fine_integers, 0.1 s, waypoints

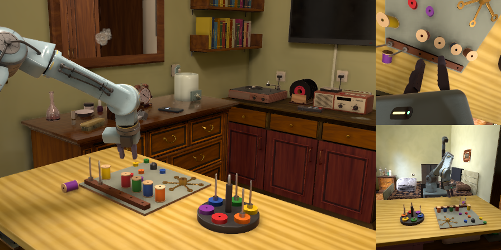R 656 105 137, 29 18 -94, 56 -83 2, 28. Base. Camera -86 -806 527, 71 66 -25, 68 -73 1
65634,10506,13668,-28803,-8893,-5098,2800,0,0,0

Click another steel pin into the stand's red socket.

62505,17450,12999,-28823,-8927,-5074,2800,-19,40,0
